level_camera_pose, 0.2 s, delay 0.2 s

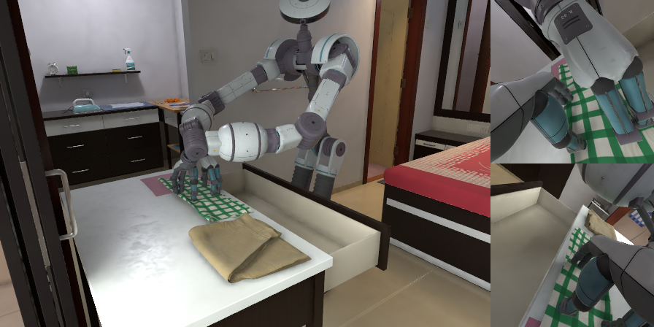R -160 509 1309, -2 100 -3, 51 -2 -86, 90, tips 21 3 153, 30 113 154, 5 113 154. L -249 509 1252, -5 100 -2, 63 1 -78, 90, tips 21 -3 153, 30 -113 155, 6 -113 154. Base. Camera 1394, -1 30 95, 100 3 0
R460627577498600497551498414090t500500500i500500500m500500500 L438627563495600498563501422090t500500500i500500500m500500500 B500500500

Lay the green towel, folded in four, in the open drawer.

R460629577498600497551498414090i500499500 L438629563495600498563501422090
